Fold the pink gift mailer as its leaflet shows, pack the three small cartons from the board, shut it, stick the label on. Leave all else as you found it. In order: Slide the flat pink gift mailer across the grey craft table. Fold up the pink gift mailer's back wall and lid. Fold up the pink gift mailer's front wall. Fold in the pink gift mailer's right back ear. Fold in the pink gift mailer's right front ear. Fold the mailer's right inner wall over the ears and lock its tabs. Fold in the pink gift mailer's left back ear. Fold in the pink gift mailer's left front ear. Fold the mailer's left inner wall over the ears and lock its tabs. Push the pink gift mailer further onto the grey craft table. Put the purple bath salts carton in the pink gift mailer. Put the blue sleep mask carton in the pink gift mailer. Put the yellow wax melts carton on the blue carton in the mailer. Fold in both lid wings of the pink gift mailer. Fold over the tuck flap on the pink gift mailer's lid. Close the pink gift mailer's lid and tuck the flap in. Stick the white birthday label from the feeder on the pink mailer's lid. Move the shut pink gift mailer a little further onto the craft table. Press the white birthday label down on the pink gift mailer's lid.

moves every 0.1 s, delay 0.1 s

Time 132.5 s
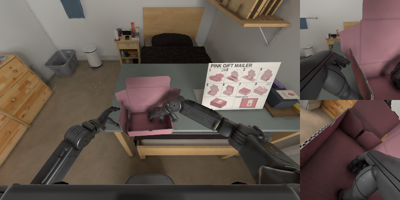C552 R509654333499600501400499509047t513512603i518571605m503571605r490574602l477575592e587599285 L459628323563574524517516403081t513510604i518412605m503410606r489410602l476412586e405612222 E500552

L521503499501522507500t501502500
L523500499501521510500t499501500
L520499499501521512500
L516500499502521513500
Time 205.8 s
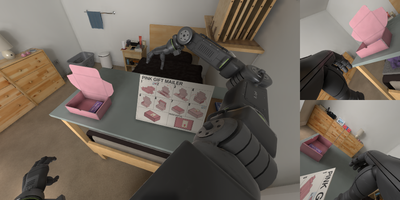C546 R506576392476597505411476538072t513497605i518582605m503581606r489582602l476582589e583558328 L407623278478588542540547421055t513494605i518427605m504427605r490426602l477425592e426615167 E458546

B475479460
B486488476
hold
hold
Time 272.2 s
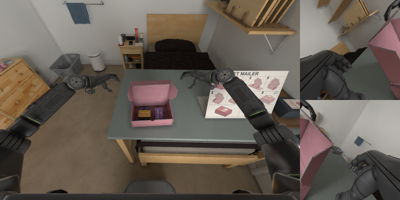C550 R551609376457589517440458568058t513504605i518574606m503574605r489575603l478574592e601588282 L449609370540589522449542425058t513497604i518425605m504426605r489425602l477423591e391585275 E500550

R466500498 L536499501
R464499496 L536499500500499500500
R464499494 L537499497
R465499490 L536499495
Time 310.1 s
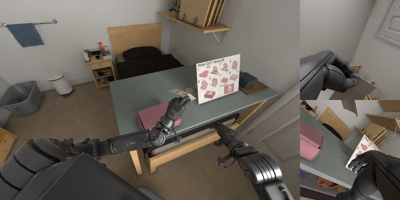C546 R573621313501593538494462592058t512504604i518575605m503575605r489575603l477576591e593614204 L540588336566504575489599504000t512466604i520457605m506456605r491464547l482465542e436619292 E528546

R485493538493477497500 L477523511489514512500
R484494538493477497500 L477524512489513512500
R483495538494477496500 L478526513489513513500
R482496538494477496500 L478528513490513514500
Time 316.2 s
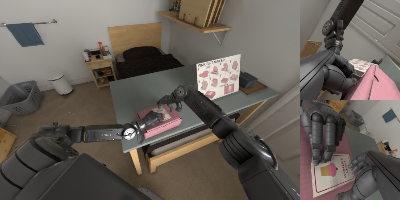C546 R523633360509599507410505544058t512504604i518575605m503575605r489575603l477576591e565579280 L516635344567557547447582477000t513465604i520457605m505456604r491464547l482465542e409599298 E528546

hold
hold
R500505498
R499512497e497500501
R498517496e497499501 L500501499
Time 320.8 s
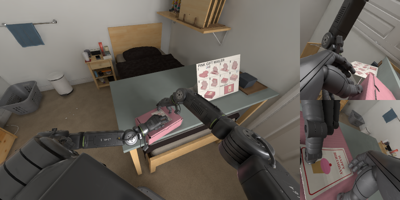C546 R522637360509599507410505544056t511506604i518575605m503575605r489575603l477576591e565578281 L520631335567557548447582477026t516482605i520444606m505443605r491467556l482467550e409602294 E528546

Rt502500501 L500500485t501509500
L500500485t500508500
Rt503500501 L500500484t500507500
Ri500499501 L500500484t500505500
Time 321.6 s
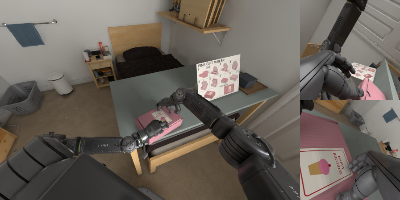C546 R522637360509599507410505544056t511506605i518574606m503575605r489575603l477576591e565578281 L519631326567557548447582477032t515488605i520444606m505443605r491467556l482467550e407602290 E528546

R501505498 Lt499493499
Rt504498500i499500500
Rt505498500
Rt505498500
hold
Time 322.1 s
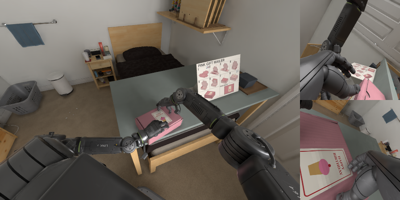C546 R522637360509599507410505543057t512505604i517574606m503575605r489575603l477576591e565578281 L519631326567557548447582477023t513479604i520444606m505443605r491467556l482467550e407602290 E528546

Rt505498500i500501499 L501501500
Rt505498500
hold
Ri500501500
hold
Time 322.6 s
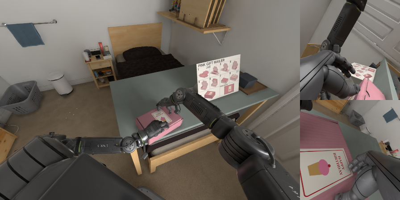C546 R522637360510599507410506544059t514503604i518574605m503575605r489575603l477576591e565578281 L519631326567557548447582477023t513479604i520444606m505443605r491467556l482467550e407603290 E528546

Ri500502500
R502504498t500504500i500497500m500497500r500498500l500497500 L501498499t500503500i500497499m500497500
R501498498t498506500m500499500r500496500 L500493499t500508500i500491499m500491500
R501492498t499518499i500490500m500496500 L500487499t500513500i500486500m500487500
R501488498t500532495i500483499m500492499 L500485499m500489500
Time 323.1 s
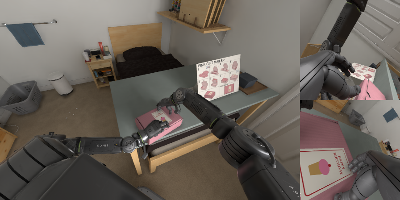C546 R522637360510599507410506544055t514505604i517573605m503573605r489573603l478571593e565578280 L519630326567557548447582477032t513483604i520438605m505438605r491467556l482467550e407602290 E528546

R502487498500501501500t501533493i500482498m500489499l499502499 L501486499
R503486495500502501500t499490501i500505500m500500501l499503499 L500487498500500501500
R505486493501503502500m500504501 L500487499499499501500
R509485490501505502500 L500487500
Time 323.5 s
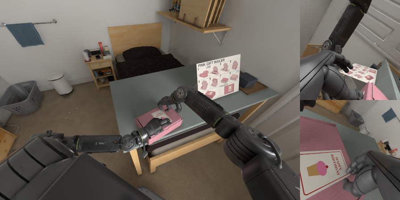C546 R522633359509599507411505545026t514525603i518562605m503567605r489571603l478570593e568577280 L519625326567557547446581477050t513492604i520429606m505430605r491467556l482467550e406601290 E528546

R513485486501508503500 L500486501498498502500
R518485480502511504500 L499487501498497503500
R522486475502514506500e548498478 L498487501497496504500
R523488474503515506500 L498489502495495505500
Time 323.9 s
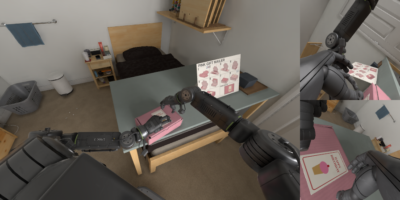C546 R527628355506599508415501553049t513508605i518570605m503570605r489571603l478570593e578576276 L519621327564560548445579474050t513492604i520429606m505429605r491467556l482467550e405599292 E528546

R522491475502514506500 L497490503494494506500
R520492476502513506500 L497493504493494507500
R519493477502512505500 L496494505492493507500
R521494476503513505500 L495496506491492508500
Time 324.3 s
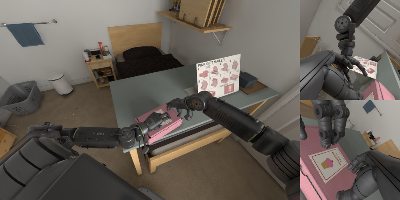C546 R533625347501599510425494566049t513508605i518570605m503571605r489571603l478570593e592576268 L517618328557567547442574465050t513492604i520429606m505429605r491467556l482467550e404595296 E528546

R523495474503514505500 L495498506490491509500
R524495473504515505500 L495500506489491509500
R524495472504516506500 L495501506489492509500
R525495471505517506500 L494502507489492509500
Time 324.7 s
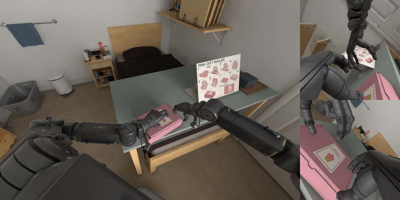C546 R541623339498599515437487577049t513508605i518570605m503571605r489571603l478570593e602577259 L515618331546577544440563451050t513492604i520429606m505429605r491467556l482467550e405593300 E528546

R527495469506518505500 L494503507488491508500
R528496467506519505500 L495504506489492507500
R529496466506520505500 L496503504491494506500
R528497467507519505500 L498502502495496504500
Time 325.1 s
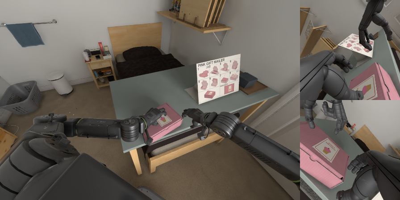C546 R551621328495597523458477588049t513508605i518570605m503571605r489571603l478570593e611583241 L513620333534587536440550437050t513492604i520429606m505429605r491467556l482467550e408592304 E528546

R528498468507519504500e513510454
R527498469507518503500
R527498469507519503500
R527498468507519503500
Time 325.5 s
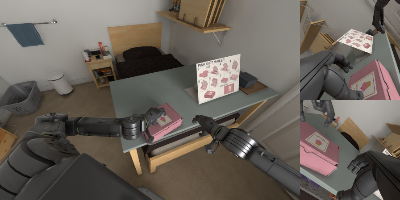C546 R559621320496595530476470592049t513508605i518570605m503571605r489571603l478570593e615585230 L513620334532588535440547435050t513492604i520429606m505429605r491467556l482467550e408592305 E528546

R528499466508520502500
R529499465508520502500
R529499465508521502500
R530500465509522501500
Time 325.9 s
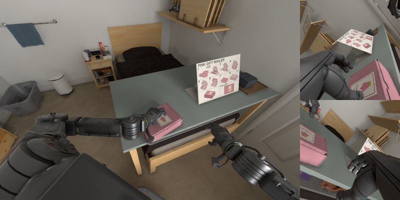C546 R568620310501592539498461592049t513508605i518570605m503571605r489571603l478570593e616588214 L513620334532588535440547435050t513492604i520429606m505429605r491467556l482467550e408592305 E528546

R528500466509521500500
R520500475506515500500
R511500486
hold
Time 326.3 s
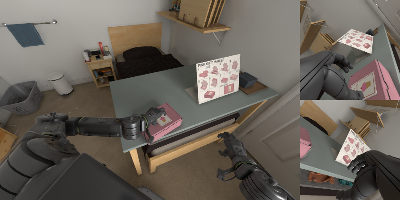C546 R577620300509589546518454587049t513508605i518570605m503571605r489571603l478570593e616588201 L513620334532588535440547435050t513492604i520429606m505429605r491467556l482467550e408592305 E528546

hold
hold
L499499499
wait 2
R499500500 L498499499
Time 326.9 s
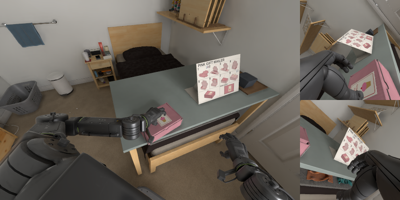C546 R578620300510588546519453586049t513508605i518570605m503571605r489571603l478570593e616587200 L513620334532588535440547435050t513492604i520429606m505429605r491467556l482467550e408592305 E528546

hold
hold
R499500499
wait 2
B500499502
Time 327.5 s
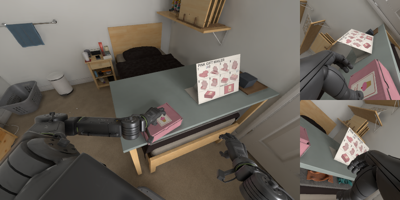C546 R577620300510588546519453586049t513508605i518570605m503571605r489571603l478570593e616588200 L512620334532588535440547435050t513492604i520429606m505429605r491467556l482467550e408591305 E528546

B502495508
B504490518
B505484527
B507479536
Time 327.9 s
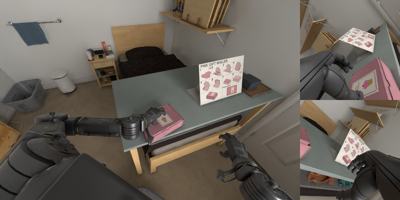C546 R578620300510588545519453586049t513508605i518570605m503571605r489571603l478570593e615588198 L512620334532588535441547435050t513492604i520429606m505429605r491467556l482467550e409591306 E528546

B509474544
B511470552
B513466559
B514463565
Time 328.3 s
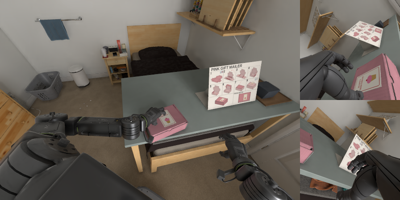C546 R578620300510588546519453586049t513508605i518570605m503571605r489571603l478570593e614588198 L512620334532588535441547435050t513492604i520429606m505429605r491467556l482467550e408592307 E528546

B515460571
B517457575
B518455578
B518454580
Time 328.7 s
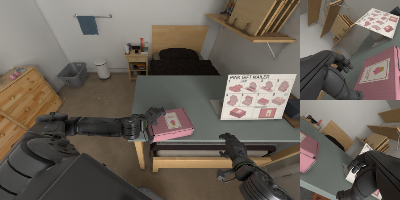C546 R578620300510588546519453586049t513508605i518570605m503571605r489571603l478570593e613588197 L512620334532588535441547435050t513492604i520429606m505429605r491467556l482467550e409592308 E528546

B518454582
B519453582
B519454581
B518455578
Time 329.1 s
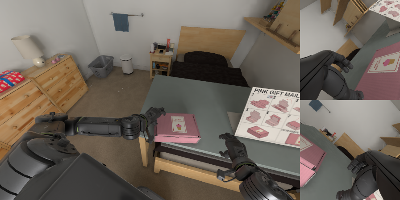C546 R578620300510588546519453586049t513508605i518570605m503571605r489571603l478570593e612588197 L512620334532588535441547435050t513492604i520429606m505429605r491467556l482467550e408592308 E528546

B517457575
B516460571
B514463566
B512466560
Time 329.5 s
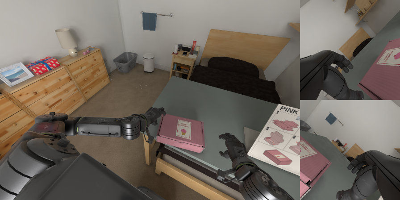C546 R577620300510588546519453586049t513508605i518570605m503571605r489571603l478570593e612588197 L512620334532588535440547435050t513492604i520429606m505429605r491467556l482467550e408592308 E528546

B511469553
B510474545
B508479537
B506484528
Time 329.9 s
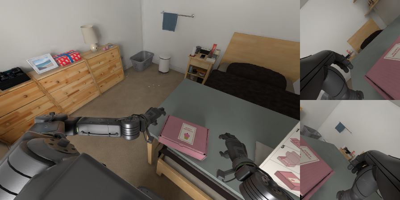C546 R577620300510588546519453586049t513508605i518570605m503571605r489571603l478570593e614588199 L512620334532588535440547435050t513492604i520429606m505429605r491467556l482467550e407592307 E528546

B503489519
B501494510
hold
hold
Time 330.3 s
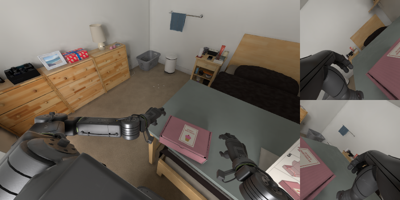C546 R577620300510588546519453586049t513508605i518570605m503571605r489571603l478570593e615588200 L512620334532588535440547435050t513492604i520429606m505429605r491467556l482467550e407591305 E528546

hold
hold
hold
hold
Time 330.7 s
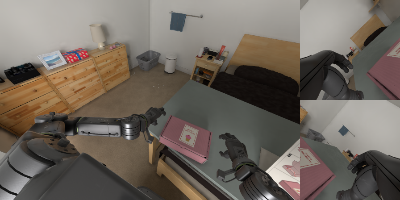C546 R577620300510589545519453587049t513508605i518570605m503571605r489571603l478570593e616588200 L512620334532588535440547435050t513492604i520429606m505429605r491467556l482467550e408592305 E528546

hold
hold
R501512491500498508500 L493512497493503496500
R503524484499496515500 L486524494487505492500
R505534477499494521500 L481534492482507489500
